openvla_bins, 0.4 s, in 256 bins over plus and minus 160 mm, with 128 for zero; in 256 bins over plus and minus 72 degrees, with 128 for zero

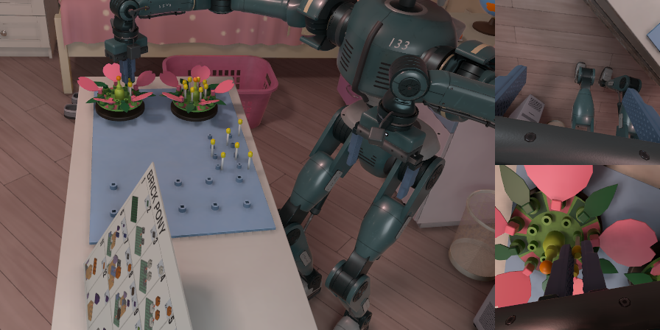R -344 -252 1508, -9 79 60, 71 -37 59, 11. L 247 18 999, -10 78 61, -66 -51 55, 110. Base. Camera 858, 10 -78 -61

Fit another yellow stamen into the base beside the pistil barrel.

128 128 128 128 128 128 60 128 128 128 128 128 128 255 128 128 128
